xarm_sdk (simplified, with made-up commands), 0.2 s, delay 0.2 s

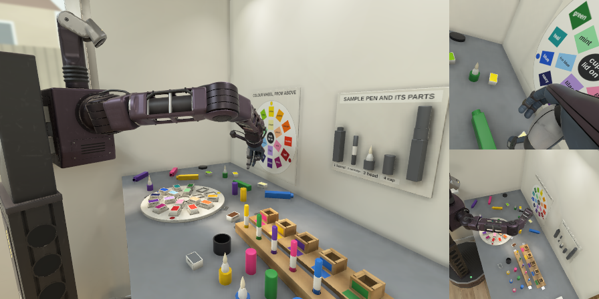R 568 -288 101, -5 15 -99, 95 31 0, 36, tips 13 15 104, 19 63 105, 5 64 105, -8 34 55, -18 33 50. Base. Camera -195 -814 349, 74 65 -19, 66 -75 -1
arm.set_servo_cartesian([567.8, -288.4, 101.3, -179.8, -9.4, 108.1])
arm.set_gripper_position(379)
arm.move_thumb(12.7, 15.0, 104.2)
arm.move_index(19.4, 63.3, 104.8)
arm.move_middle(4.9, 63.8, 105.0)
arm.move_ring(-7.9, 33.9, 55.1)
arm.move_little(-18.1, 32.9, 50.0)
base.move(0.0, 0.0, 0.0)

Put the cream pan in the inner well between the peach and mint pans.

arm.set_servo_cartesian([598.9, -322.7, 72.4, -180.1, -10.5, 90.2])
arm.move_thumb(12.9, 14.4, 104.2)
arm.move_index(19.4, 63.4, 104.8)
arm.move_middle(4.9, 63.9, 105.0)
arm.move_ring(-7.9, 33.9, 55.2)
arm.move_little(-18.0, 32.9, 50.1)
base.move(0.0, -0.2, 0.0)
